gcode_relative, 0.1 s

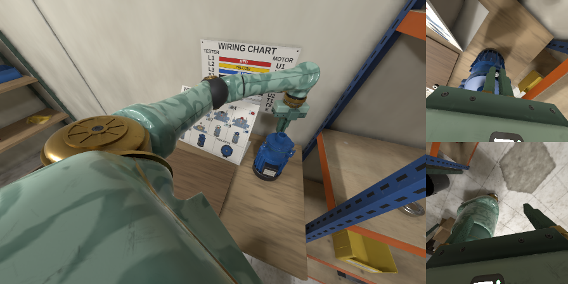R 257 -288 -13, 0 -1 -100, -12 -99 1, 110. L 591 273 212, 0 0 -100, 80 -60 0, 9. Base. Head 55 46. Camera 103 66 599, 40 57 -72, 82 -57 0

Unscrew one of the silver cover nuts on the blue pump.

T2 G91 G1 X0.0 Y0.0 Z0.0 A-0.1 B0.0 C-3.0 S23.1
